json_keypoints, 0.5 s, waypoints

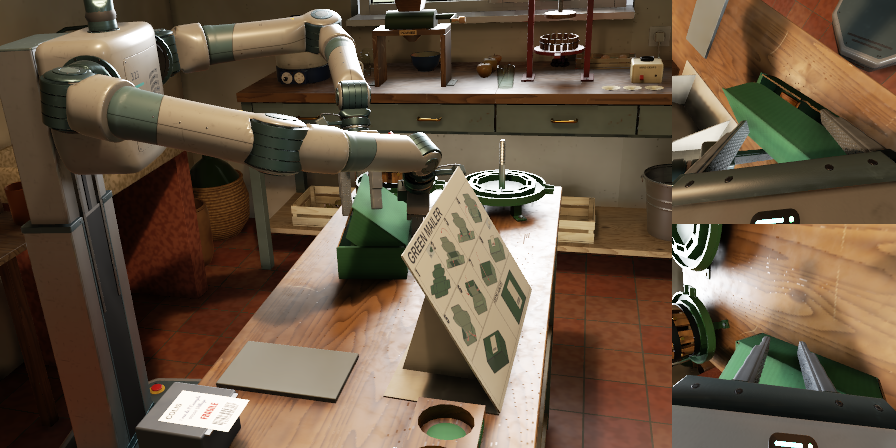R 720 20 56, -6 50 -86, -1 -87 -50, 50. L 597 -6 124, 7 -45 -89, -58 71 -40, 128. Base. Camera 784 -1560 747, -15 91 -39, 99 13 -7
{"right": {"points": [727.0, -39.6, 160.0, 719.7, 50.7, 73.9, 719.3, -9.9, 38.9]}, "left": {"points": [588.6, 48.2, 230.9, 554.0, 47.1, 94.3, 639.2, -58.3, 153.6]}, "base": [0.0, 0.0, 0.000]}

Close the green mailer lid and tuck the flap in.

{"right": {"points": [726.2, -40.3, 160.4, 718.0, 49.9, 74.3, 717.9, -10.7, 39.3]}, "left": {"points": [589.8, 8.5, 226.3, 557.1, 45.9, 94.3, 636.7, -75.5, 123.2]}}
